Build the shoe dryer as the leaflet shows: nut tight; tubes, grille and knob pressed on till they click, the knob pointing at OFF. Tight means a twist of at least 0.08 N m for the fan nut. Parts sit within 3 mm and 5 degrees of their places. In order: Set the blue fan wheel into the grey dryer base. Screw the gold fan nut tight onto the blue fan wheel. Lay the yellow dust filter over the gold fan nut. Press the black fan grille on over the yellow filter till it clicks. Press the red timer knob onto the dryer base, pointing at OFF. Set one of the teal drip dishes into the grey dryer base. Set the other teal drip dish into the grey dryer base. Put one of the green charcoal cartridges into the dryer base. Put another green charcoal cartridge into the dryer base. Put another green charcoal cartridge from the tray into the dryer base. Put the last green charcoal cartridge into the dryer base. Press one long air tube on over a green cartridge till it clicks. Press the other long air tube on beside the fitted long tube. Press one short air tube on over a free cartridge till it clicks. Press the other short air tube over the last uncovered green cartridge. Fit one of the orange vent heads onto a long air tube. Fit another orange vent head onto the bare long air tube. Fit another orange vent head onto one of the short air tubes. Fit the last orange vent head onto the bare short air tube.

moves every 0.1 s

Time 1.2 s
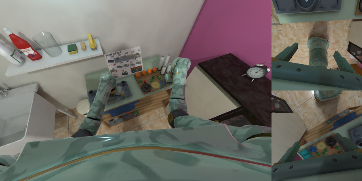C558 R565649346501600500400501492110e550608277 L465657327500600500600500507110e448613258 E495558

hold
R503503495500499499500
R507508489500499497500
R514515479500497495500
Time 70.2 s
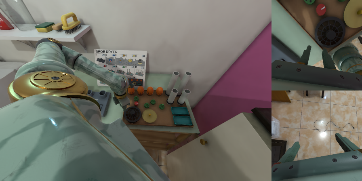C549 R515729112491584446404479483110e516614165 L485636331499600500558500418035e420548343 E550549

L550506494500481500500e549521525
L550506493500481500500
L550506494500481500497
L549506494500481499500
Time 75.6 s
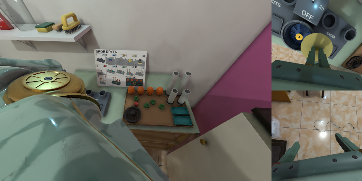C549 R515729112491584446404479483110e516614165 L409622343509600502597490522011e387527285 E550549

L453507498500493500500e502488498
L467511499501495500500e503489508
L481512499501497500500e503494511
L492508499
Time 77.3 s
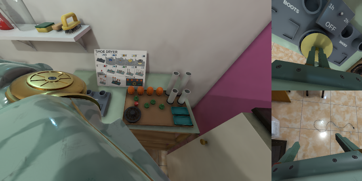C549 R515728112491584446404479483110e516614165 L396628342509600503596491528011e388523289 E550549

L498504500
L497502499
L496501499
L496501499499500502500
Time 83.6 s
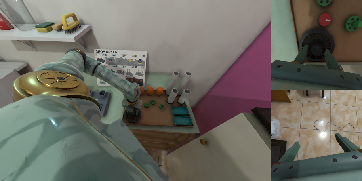C549 R515728112491584446404479483110e516614165 L498648329500600500596500472051e436561349 E550549

L500507500
hold
hold
L500500500500500500460
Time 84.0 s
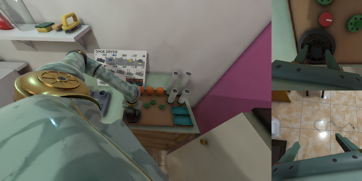C549 R515728112491584446404479483110e516614165 L498650329500600500596500472051e436562349 E550549

L500500500500500500460
L500500500500500500460
L500499500500500500490
L500499500500500500490
L500499500500500500490
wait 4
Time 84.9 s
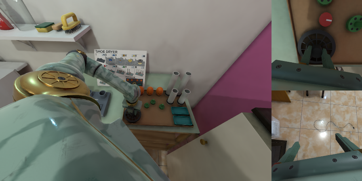C549 R515728112491584446404479483110e516614165 L498649329500600500596500472031e436562349 E550549

L500491500
L498482500
L491472503500499500500
L481467506500497501500
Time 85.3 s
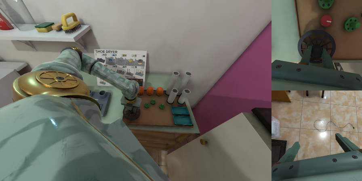C549 R514728112491584446404479483110e516614165 L495641330500600500596500473031e433559348 E550549

L470467510500495501500
L461470512501494502500
L456474514500493502500
L454476514500493502500
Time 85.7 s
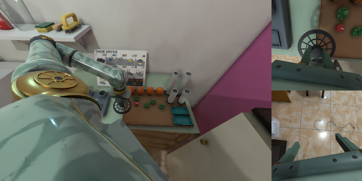C549 R515728112491584446404479483110e516614165 L479629335499600500598501482031e417546341 E550549

L453478514500493502500
L453479513501493502500e463471461
L452481512501492502500
L451484511500492502500
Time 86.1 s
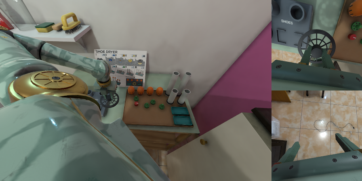C549 R515729112491584446404479483110e516614165 L459621341497600501600504493031e401533325 E550549

L449487510500492502500
L449490508500492502500e482480459
L447493506500491502500e485485460
L447496505500491502500e488489464
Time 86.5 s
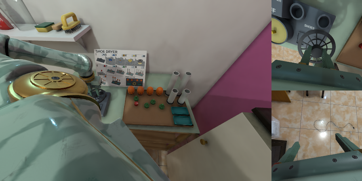C549 R514728112491584446404479483110e516614165 L437617344494600500600506505031e393524308 E550549

L447501503500491502500e491491469
L448506501500491502500e493495474
L448509499500491502500e494499477
L448510498500492502500e495502480
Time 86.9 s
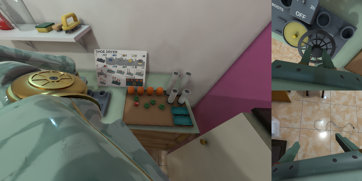C549 R515729112491584446404479483110e516614165 L415620344492600499598508518031e390522296 E550549

L451511498500492502500e496504483
L456511497500492502500e497505487
L466509498500494502500e497505492
L478506498500496501500
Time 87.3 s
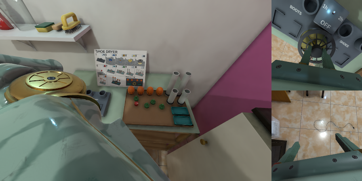C549 R515729112491584446404479483110e516614165 L399624343491600498596510527031e388524290 E550549

L489502499
hold
L500499500500500501500
hold
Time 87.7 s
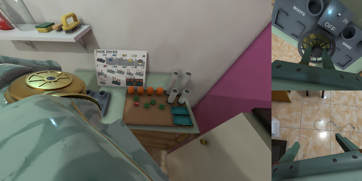C549 R515729112491584446404479483110e516614165 L397624343490599498595510528031e388524290 E550549

hold
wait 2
L500501501
L500503501499500499500
L501505501
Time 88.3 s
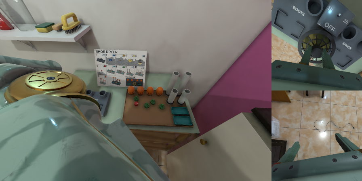C549 R515729112491584446404479483110e516614165 L397625343491600497595510528031e388525290 E550549

L501505501499500499500
L500505500
L499505500
L499504500
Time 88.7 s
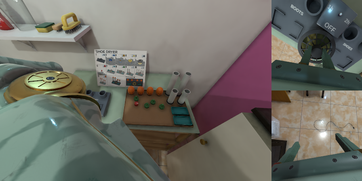C549 R515729112491584446404479483110e516614165 L397628343491600497596509528031e388526292 E550549

L498502499
L497501498
L495502498500500499500
L495502499500500497500
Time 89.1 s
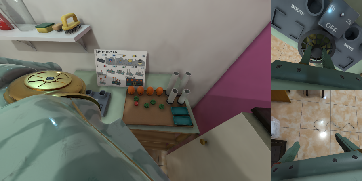C549 R514729112491584446404479483110e516614166 L395628343492600497596509528031e388526291 E550549

L496503499501500496500
L499502500502500495500
L500502500502500496500
L501503500502500496500
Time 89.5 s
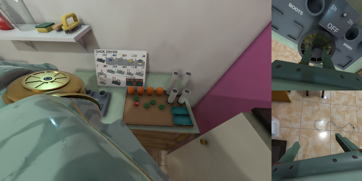C549 R515729112491584446404479483110e516614166 L395629343499600499596501528031e387529288 E550549

L500504500
L500504500e499507498
L501504501
L501505500
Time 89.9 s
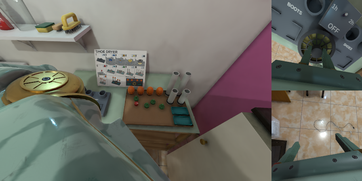C549 R515729112491584446404479483110e516614166 L395630343500600500596500528031e386531287 E550549

L500507501
L500509501
L500511501
L499501501
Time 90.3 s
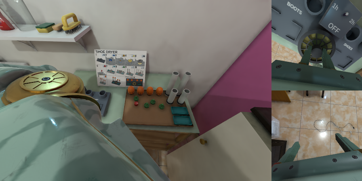C549 R514729113491584446404479483110e516614166 L395631343500600500596500528031e386531288 E550549

L500501501
hold
hold
hold
hold
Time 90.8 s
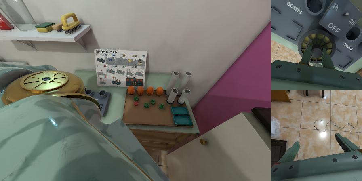C549 R515729112491584446404479483110e516614166 L395631342500600499596500528031e386530288 E550549

L501499502
L501498502
hold
hold
L500500500
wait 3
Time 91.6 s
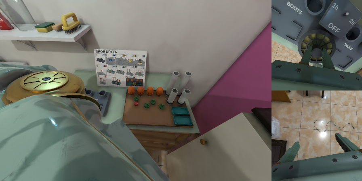C549 R515729112491584446404479483110e516614166 L395631342500600499596500528031e386530287 E550549

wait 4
L500500500500500500515
hold
hold
hold
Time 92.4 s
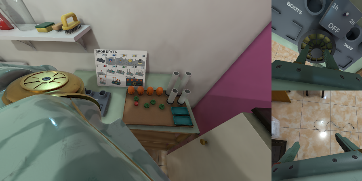C549 R515728112491584446404479483110e516614165 L395631342500600499596500528046e386530287 E550549

L500497500
L500489501
L503480501
L513474499
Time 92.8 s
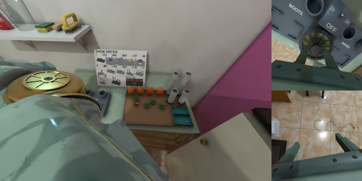C549 R515728112491584446404479483110e516614165 L396625343500600499596500528046e387527286 E550549

L525476497e504483497
L539488494e503489504
L549501493e503495515
L554509494500501499500e503500523
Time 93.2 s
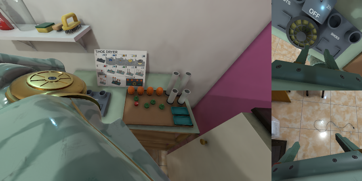C549 R515729112491584446404479483110e516614166 L413622340500600500596500528046e388522288 E550549

L555511494e504505528
L555510495e505509532
L554510496e508513538
L554511498500501500500e511517543
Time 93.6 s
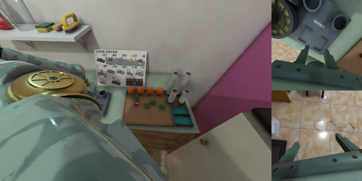C549 R515729112491584446404479483110e516614166 L436626339500600500596500527046e391525302 E550549

L554511500e515520546
L554511502e519523547
L554511503
L554510504
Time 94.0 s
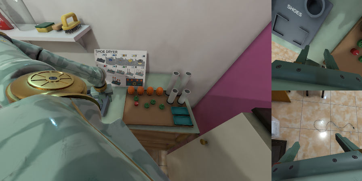C549 R515729112491584446404479483110e516614165 L458631340500600500596500526046e399534322 E550549

L553511506500501500497
L553511509
L553511510
L553511511
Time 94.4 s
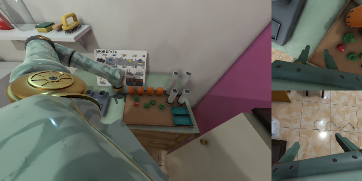C549 R515728112491584446404479483110e516614165 L481636343500600499597500525043e415545339 E550549

L552511512
L549510512
L545509512501501500500e542513519
L534507509e533509513
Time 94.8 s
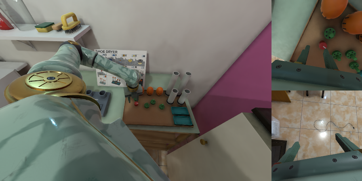C549 R515728112491584446404479483110e516614165 L501640348500600500597500525043e434553349 E550549

L523504506
L510502502
hold
hold
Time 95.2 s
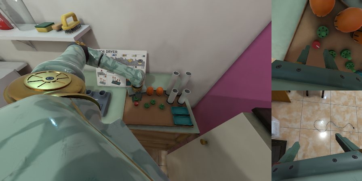C549 R515728112491584446404479483110e515614165 L505641349500600500597500525043e440555351 E550549

L500501500
L499506500
L498512501
L498518500
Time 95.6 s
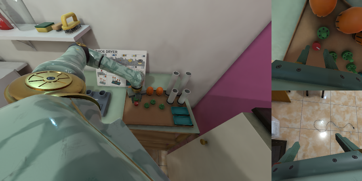C549 R514728112491584446404479483110e515614165 L504644349500600500597500525043e440556351 E550549

L499520500
L500519499500500499500
L500515500
L500508500
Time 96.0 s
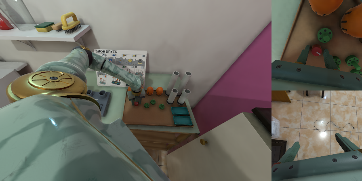C549 R515728112491584446404479483110e515614165 L504651349501600500597499525043e442559351 E550549

hold
L500500499
L500500499500500500460
L500500500500500500460
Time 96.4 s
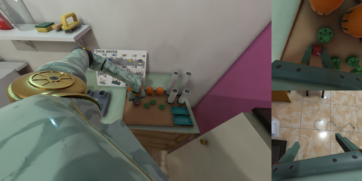C549 R514728112491584446404479483110e515614166 L504652349501600500597499525028e442560351 E550549

L500500500500500500471
hold
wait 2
R504498495499500499500 L499490500500501500500
R508497491 L495481501500502500500
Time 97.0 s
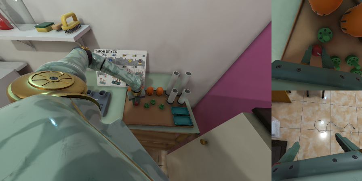C549 R516728111492584446403480483110e515614165 L504649349501600500597499524028e442559351 E550549

R510496487498500499500 L480476504500508500500
R510495487498500498500 L463476507500514501500
R511495487498500498500 L454476509500518500500
R510495487498500498500 L450477510500519500500
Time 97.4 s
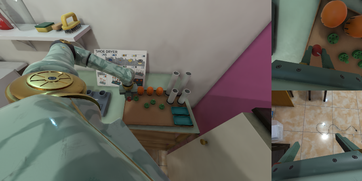C549 R520726105494582443403482484110e517614163 L489639352501600500600499504028e428551347 E550549

R512496487498500498500 L449478509499519501500
R511496487498500499500 L450479509499520501500
R511496488498500499500 L450481510500520500500
R508496490498500499500 L449482510500520500500
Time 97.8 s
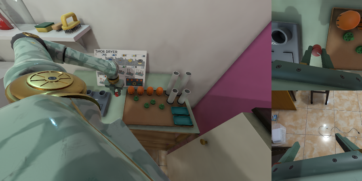C549 R524724100495581441403483485110e519614161 L467631356501600500597499476028e410542335 E550549

R505497494499500499500 L449483510500520501500e471484468
R502499497 L449484510500520501500e474488467
L449486510500520501500e476489467
R500500500 L449487510500520500500
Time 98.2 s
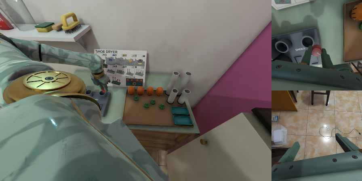C549 R525724099496580441403484485110e520614160 L446625360500600500586500449028e399536322 E550549

L449488510500520500500
L450490510500520501500
L449491510500520501500e488499475
L449492511500520500500e490503478
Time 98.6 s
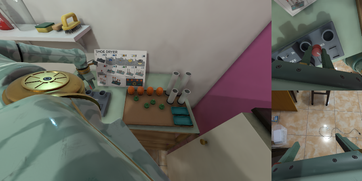C549 R525724099496580441403484485110e520614160 L425621364500600500568500427028e392533310 E550549

L449493510500520500500e492505482
L450494510501520501500e494506486
L452497510501520501500e495509489
L455501509500518501500e497511493
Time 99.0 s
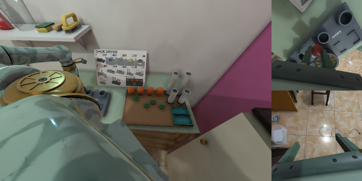C549 R525724099496580441403484485110e520614160 L404619369500600500545500411028e390536304 E550549

L468507506500513500500
L481511504500508500500
L492508502
L498503501501501501500
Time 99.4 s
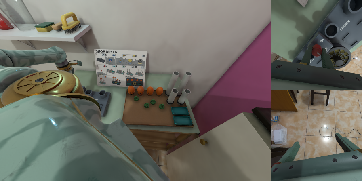C549 R525724099496580441403484485110e519614160 L397622370500600500536500407028e389539303 E550549

hold
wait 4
L501499500
hold
hold
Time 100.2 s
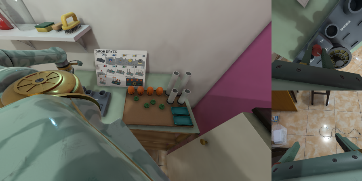C549 R525724099496580441403484485110e519614160 L397622370499600501536501407028e389539303 E550549

hold
L500500499
L501501498500500499500
L501502498
L500503499499500499500
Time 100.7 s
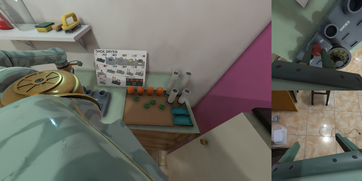C549 R525724099496580441403484485110e519614160 L397623369500600501536501407028e389539303 E550549

L500504499
L500505500500500500500
L500505500
L500505500
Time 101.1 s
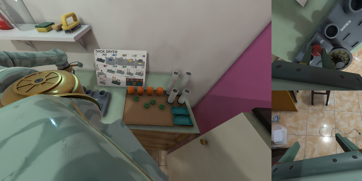C549 R525724099496580441403484485110e519614160 L397625369500600500536500407028e389540304 E550549

L500505500
L500506500
L500506500
L501504500
